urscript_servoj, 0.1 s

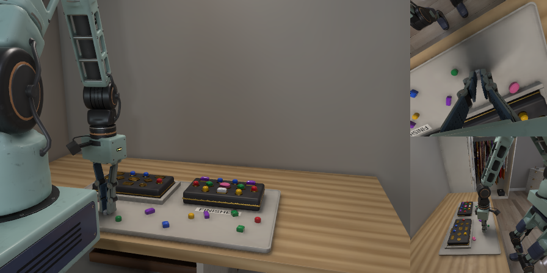R joints -11 41 -1 116 1 24 23, 453 82 33, 0 0 -100, 24 97 0, 11. Torso joints 415. Base. Camera -350 -375 417, 95 23 -23, 24 -97 0
servoj([-0.1984, 0.7084, -0.0104, 2.0220, 0.0240, 0.4145, 0.4079])
rq_move(235)
set_torso([0.415])
set_base([0.000, 0.000, 0.0000])

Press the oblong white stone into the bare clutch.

servoj([-0.2005, 0.6841, -0.0133, 2.0239, 0.0269, 0.4365, 0.4139])
rq_move(254)
